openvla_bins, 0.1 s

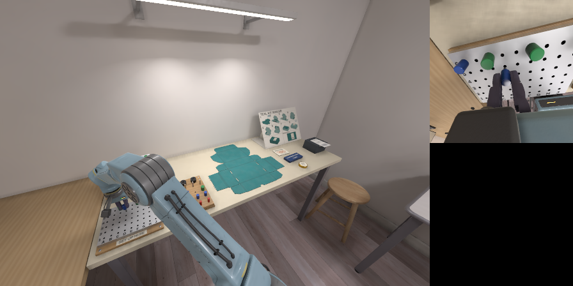R -417 286 642, 0 87 50, 91 -21 36, 14. Camera 610, 0 -87 -50

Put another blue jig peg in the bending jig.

128 129 129 128 128 128 1
